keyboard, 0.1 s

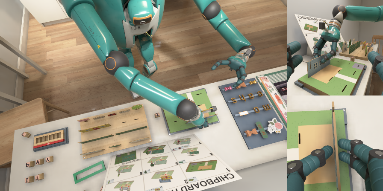R 251 658 135, 53 85 5, 21 -8 -98, 7, tips 0 -12 145, 12 12 146, -12 12 146. L 357 575 315, -71 -18 -68, -70 4 71, 105, tips 0 61 146, 12 -61 146, -12 -60 146. Base. Camera 1524, -3 93 36, 100 3 0

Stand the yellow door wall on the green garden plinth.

R> a1 r10 z9 index 0 -1 0
